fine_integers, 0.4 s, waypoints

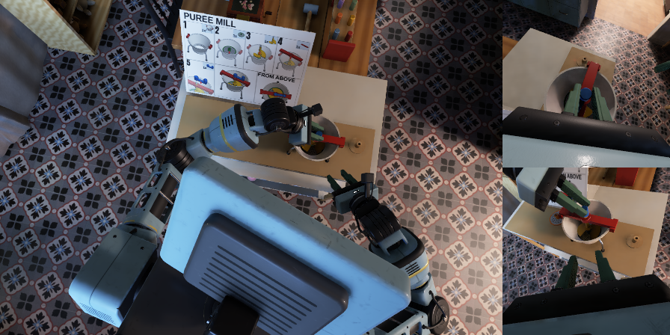R 483 -160 195, 51 48 -71, 69 -73 0, 34. L 598 -68 168, 24 -68 -69, -95 -33 0, 21. Base. Camera 265 27 1073, 17 7 -98, 38 -93 0
48294,-15982,19473,-24836,-9837,-10149,3372,59807,-6757,16792,20639,-14733,8788,2106,0,0,0

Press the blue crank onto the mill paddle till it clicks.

48295,-15991,19466,-24837,-9835,-10148,3372,59794,-6767,16055,20636,-14735,8797,0,2,-9,1
